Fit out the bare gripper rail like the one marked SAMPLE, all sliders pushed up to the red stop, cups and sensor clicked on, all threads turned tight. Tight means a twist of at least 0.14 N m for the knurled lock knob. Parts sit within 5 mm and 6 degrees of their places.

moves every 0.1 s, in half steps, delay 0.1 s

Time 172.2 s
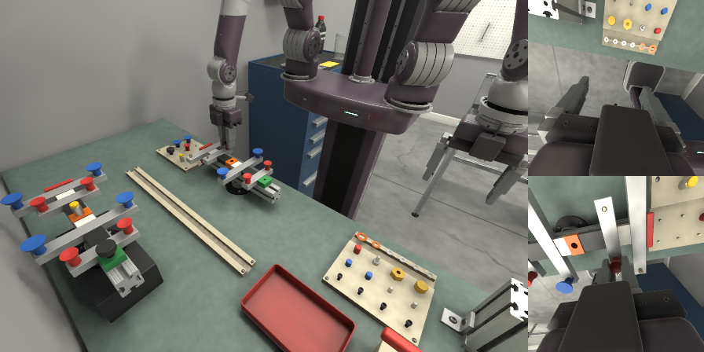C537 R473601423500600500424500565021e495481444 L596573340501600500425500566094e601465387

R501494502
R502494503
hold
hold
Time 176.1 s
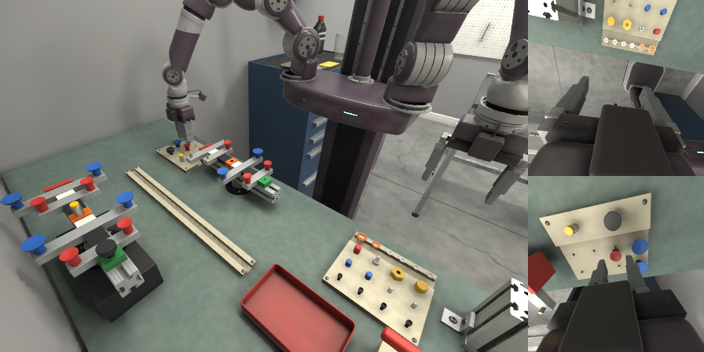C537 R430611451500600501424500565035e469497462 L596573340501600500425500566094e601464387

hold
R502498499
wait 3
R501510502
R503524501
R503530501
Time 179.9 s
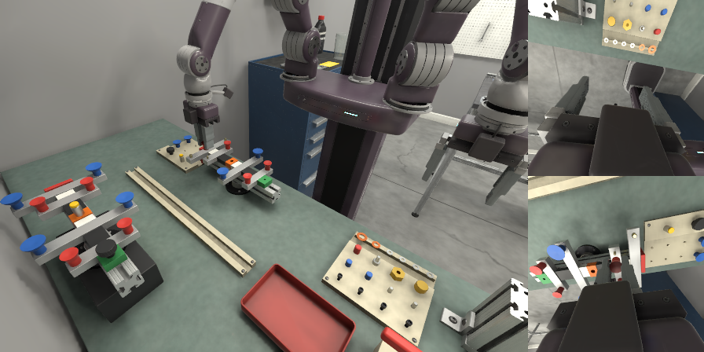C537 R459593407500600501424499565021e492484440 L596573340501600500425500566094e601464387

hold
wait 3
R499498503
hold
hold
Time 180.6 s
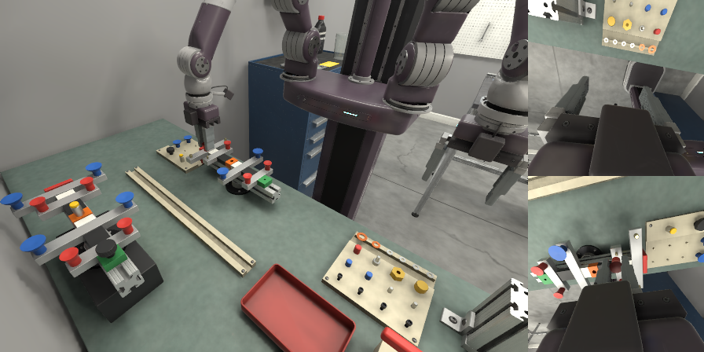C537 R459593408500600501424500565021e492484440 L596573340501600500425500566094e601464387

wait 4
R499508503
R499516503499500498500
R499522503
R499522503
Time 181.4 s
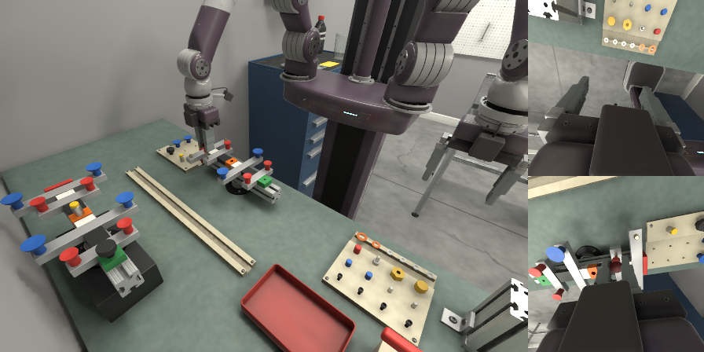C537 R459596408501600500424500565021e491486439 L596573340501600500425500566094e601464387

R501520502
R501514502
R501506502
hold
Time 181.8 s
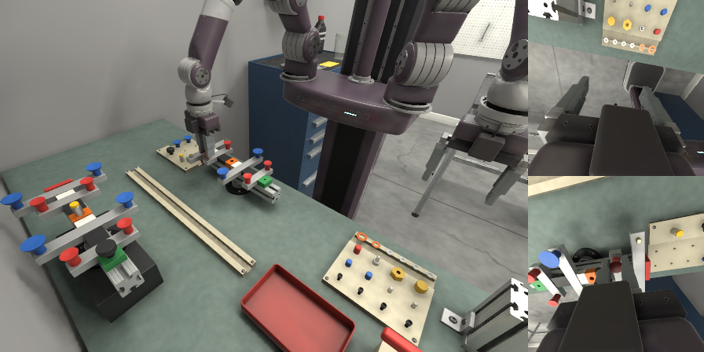C537 R459600408501600500424500565021e490488438 L596573340501600500425500566094e601464387

hold
hold
R501504502
R501510502
R501512502
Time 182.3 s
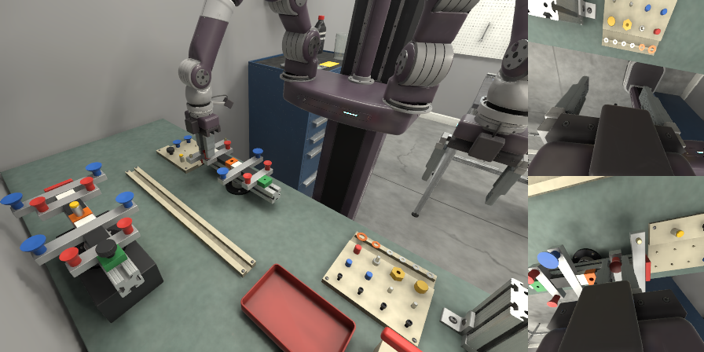C537 R459601408501600500424500565021e490489438 L596573340501600500425500566094e601464387

R501514502
R501518502
R502522503
hold
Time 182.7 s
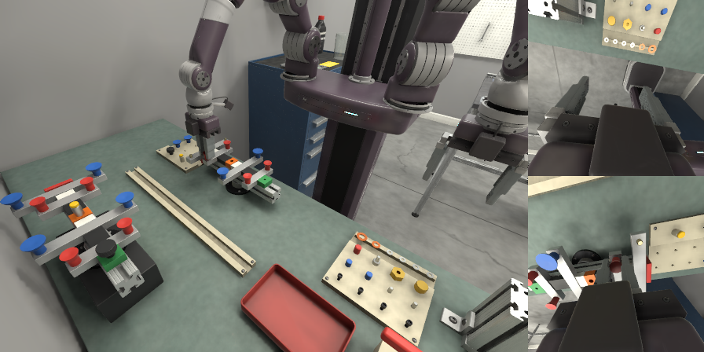C537 R459601408500600500424500565021e489489437 L596573340500600500425500566094e601464387

R502518503
R502512503
R502502503
R502496503
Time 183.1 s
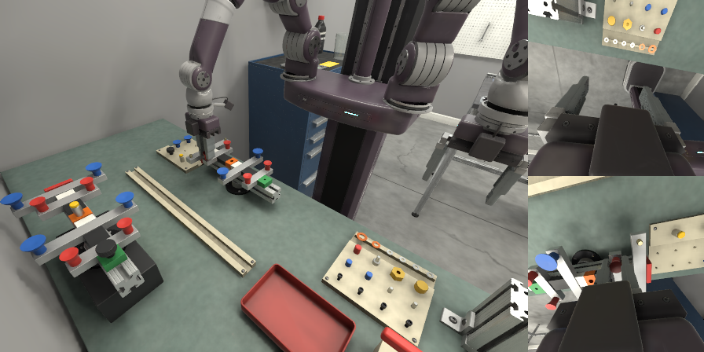C537 R459601408500600500424500565021e490489437 L596573340501600500425500566094e601465387

R502492503
hold
hold
hold
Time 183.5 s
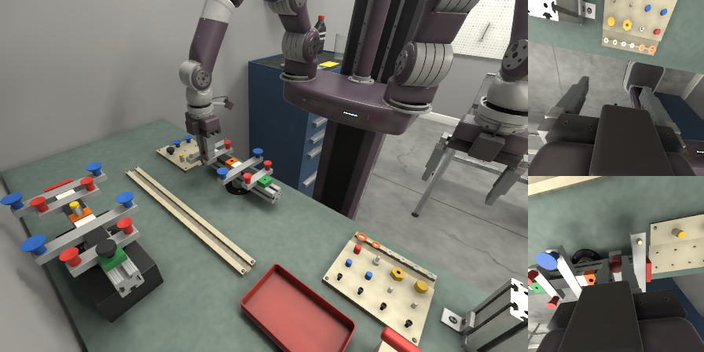C537 R459601408500600500424500565021e490488438 L596573340501600500425500566094e601464387

hold
R501498502500500500500
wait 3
R501498502500500500510
hold
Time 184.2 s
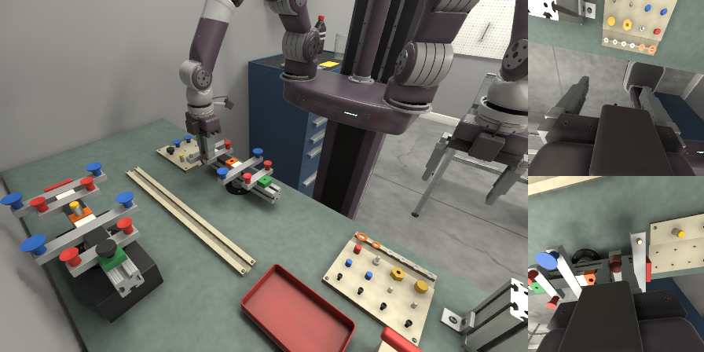C537 R459601408500600500424500565021e490488438 L596573340501600500425500566094e601464387

hold
hold
hold
R499486503
R497472507
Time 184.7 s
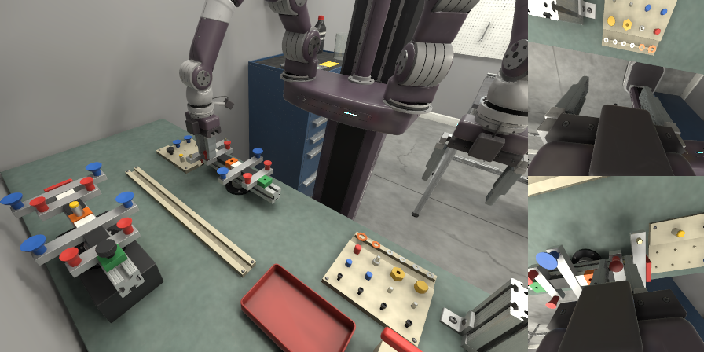C537 R459601408500600500424500565031e490488438 L596573340501600500425500566094e601464387

R486466527
R473474556500502500512
R458488581
R448502596
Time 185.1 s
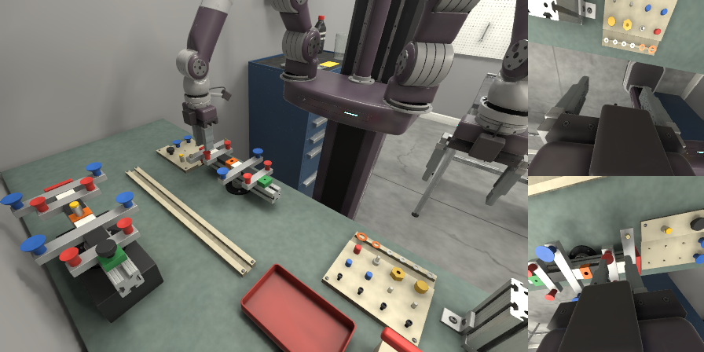C537 R455595415500600500424500565043e488483445 L596573340501600500425500566094e601464387

R446514600
R447522599
R447530599
R448536596
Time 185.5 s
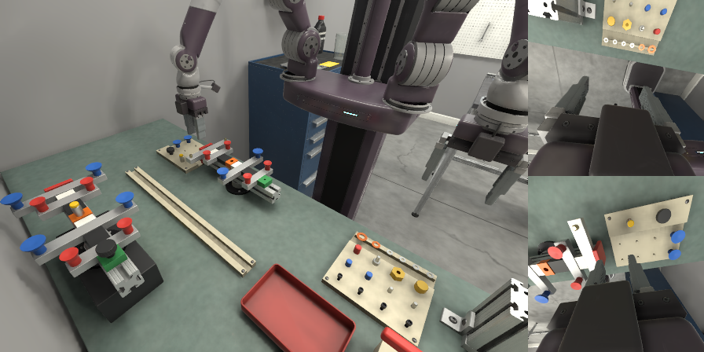C537 R445597434501600499424501565043e482485454 L596573340501600500425500566094e601464387

R450538595
R450540595
R453538589
R460534577
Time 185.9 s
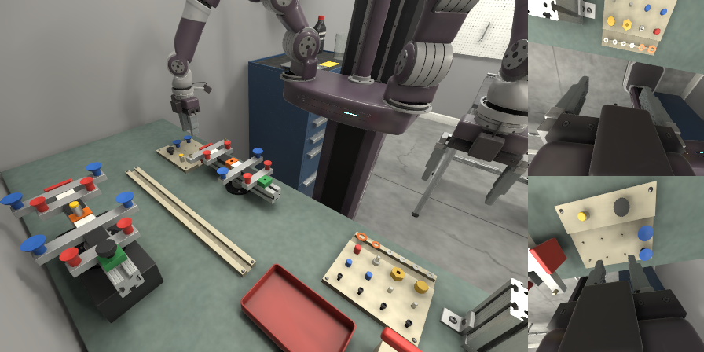C537 R433606456501600499424501565043e471493467 L596573340501600500425500566094e601464387

R471524557
R482516536502500503500
R491506517
R499502505
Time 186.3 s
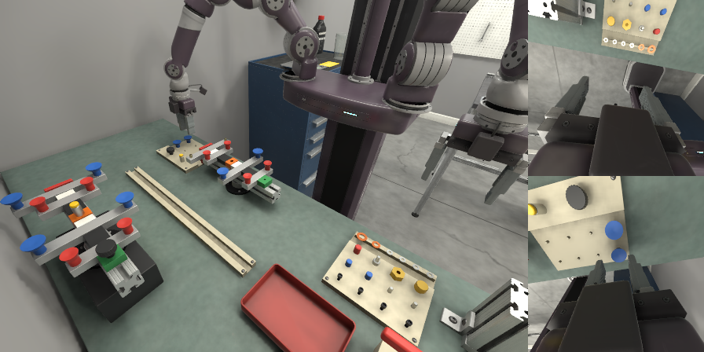C537 R427611467500600500424500565043e468497472 L595573340501600500425500566094e601464387

hold
hold
hold
hold
hold
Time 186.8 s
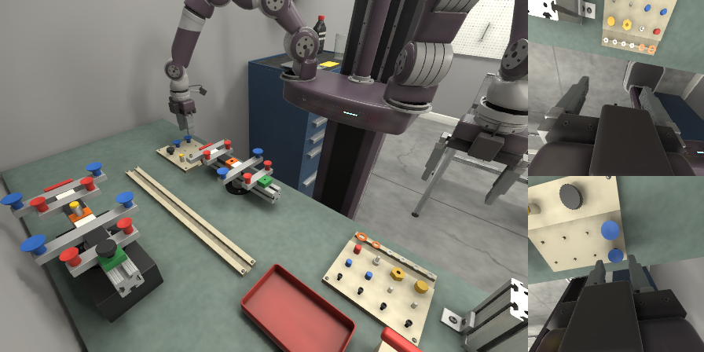C537 R427612467500600500424500565043e468497472 L596573340501600500425500566094e601464387

R502496499
hold
R503498501
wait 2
R503510501
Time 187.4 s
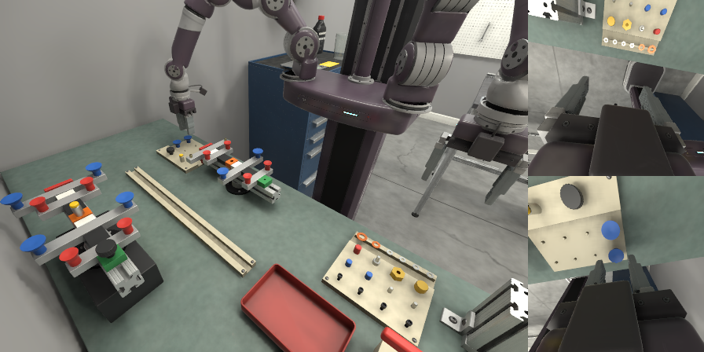C537 R427611467500600500424500565043e468497472 L596573340501600500425500566094e601464387

R502524499500498500500
R502532499
R501530502
R501524502
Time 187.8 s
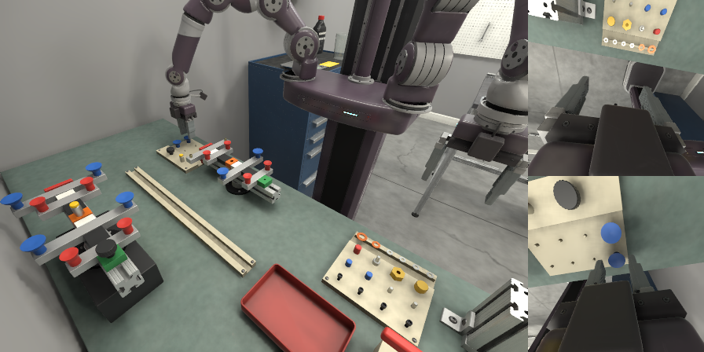C537 R427618467500600500424500565043e465502471 L595573340501600500425500566094e601465387

R501518502
R501510502
R501504502
hold
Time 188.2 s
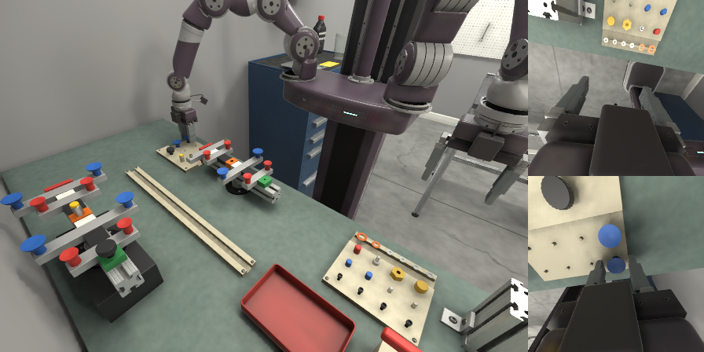C537 R427621467500600500424500565043e465504471 L596573340501600500425500566094e601464387

hold
R502498499500500500460
R502498499500500500460
R503498501500500500469
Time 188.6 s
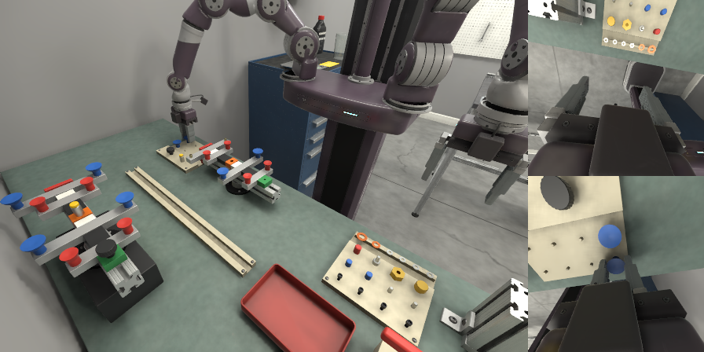C537 R427621467500600500424500565030e464504471 L596573340501600500425500566094e601464387

hold
R501498502
hold
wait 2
R503484501
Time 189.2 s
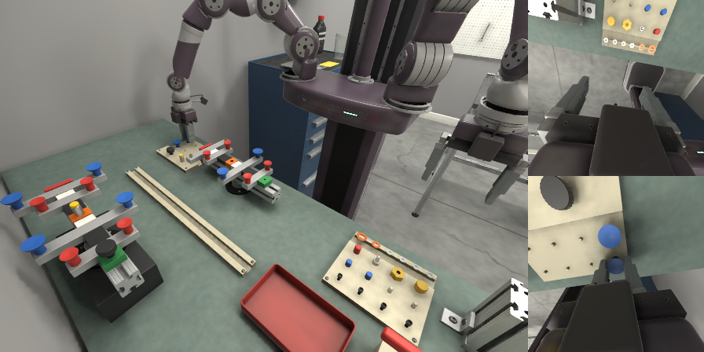C537 R427621467500600500424500565029e464505471 L596573340501600500425500566094e601464387

R504468500
R512458493
R524454486
R542448473
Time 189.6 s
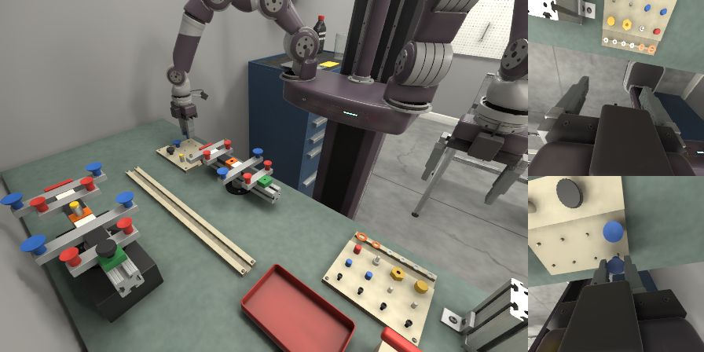C537 R429613466500600500424499565029e468497471 L595573340501600500425500566094e601464387

R560444460
R574444451
R579446448
R580450447
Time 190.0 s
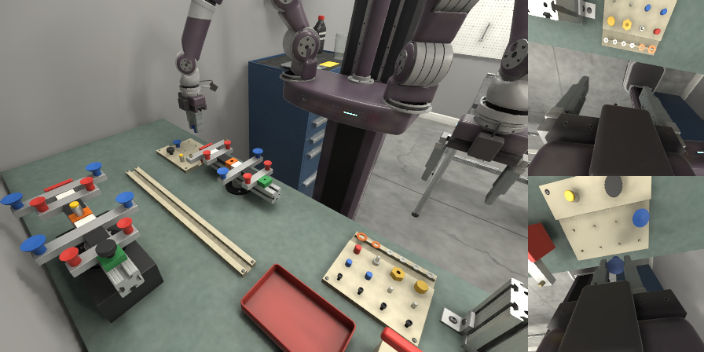C537 R443602456499600501424499565029e479485465 L596573340501600500425500566094e601464387

R580456447
R581462445
R581468445
R574480451
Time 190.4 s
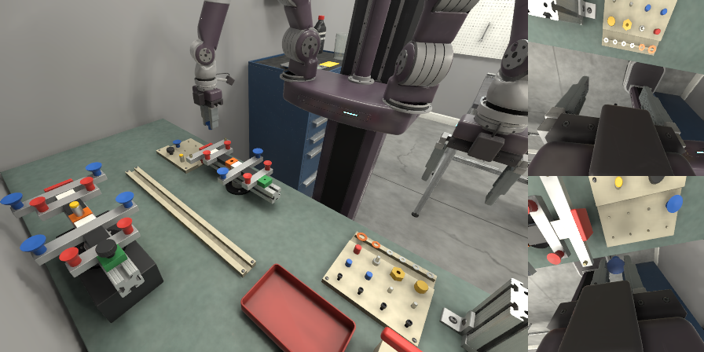C537 R460593444499600501424499565029e492476459 L596573340501600500425500566094e600465387

R563492460
R545500473
R527504484
R512504493
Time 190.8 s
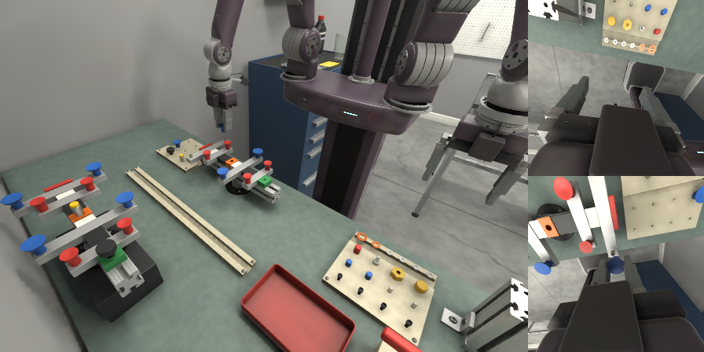C537 R469593437500600500424499565029e497474456 L596573340501600500425500566094e601465387

hold
hold
hold
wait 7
R499508503
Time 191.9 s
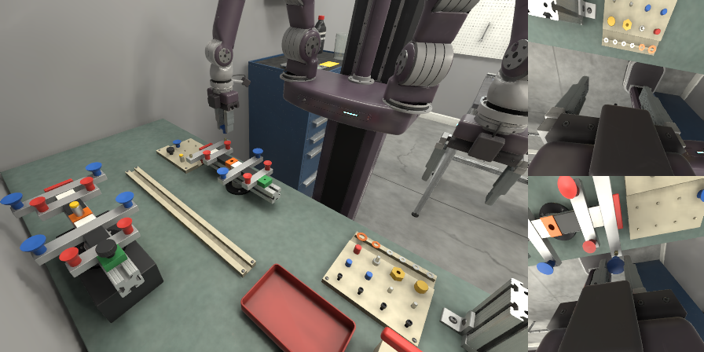C537 R470593437500600500424500565029e497474455 L596573340501600500425500566094e601465387

R499516503
R499522503
R501522502
R501520502
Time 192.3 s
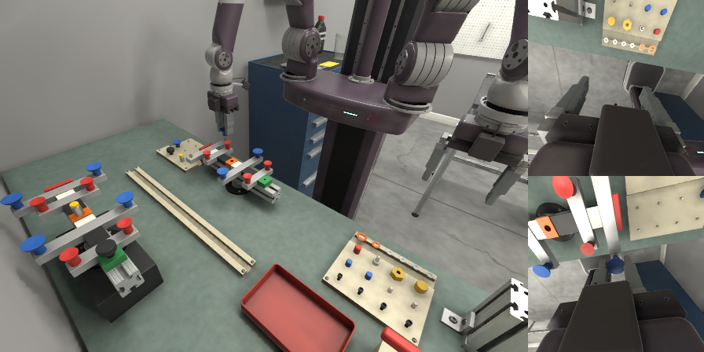C537 R470597437500600500424500565029e495477454 L596573340501600500425500566094e601465387

R501514502
hold
hold
hold
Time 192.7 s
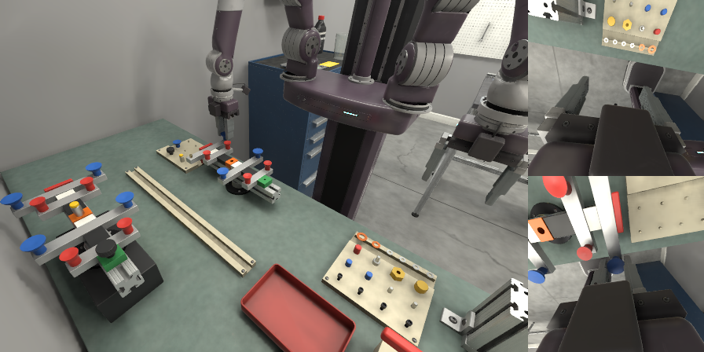C537 R470600437500600500424500565029e494479453 L596573340501600500425500566094e601465387

R501504502
R501510502
R501514502
R501514502
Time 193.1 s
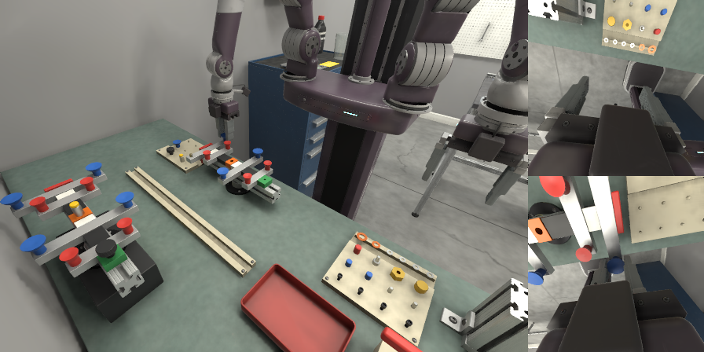C537 R470601437500600500424500565029e493480452 L596573340501600500425500566094e601464387

R501516502
R501518502
hold
hold
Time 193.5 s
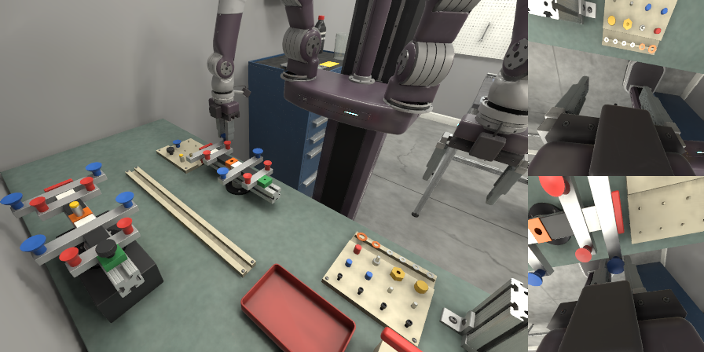C537 R470601437499600499424500565029e493480452 L596573340500600500425500566094e601464387

R499508503
R501500502
R501496502
R501492502
R502492503
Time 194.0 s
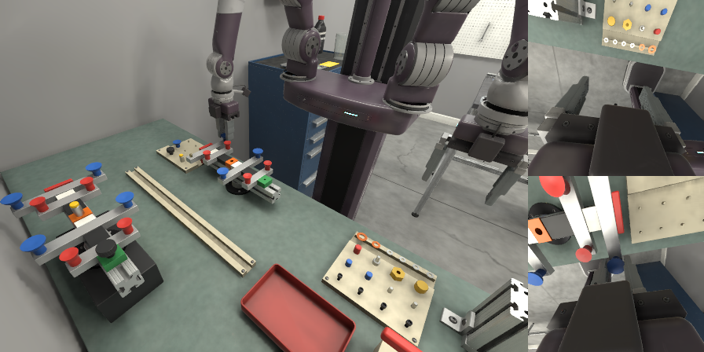C537 R470601437500600500424500565029e493479452 L596573340501600500425500566094e601465387

hold
hold
R501498502
hold
hold
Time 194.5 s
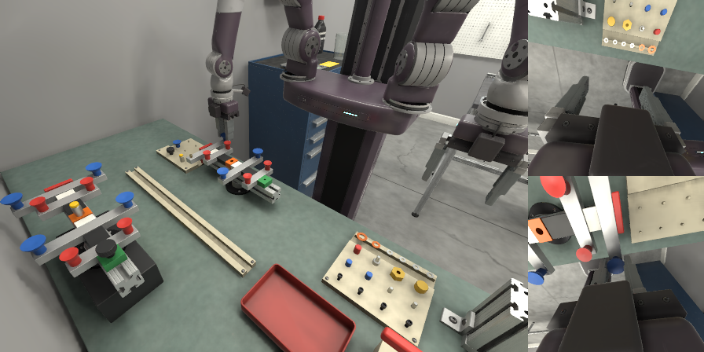C537 R470601437500600500424500565029e493479452 L596573340501600500425500566094e601464387

hold
R501498502
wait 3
R501498502500500500510
hold
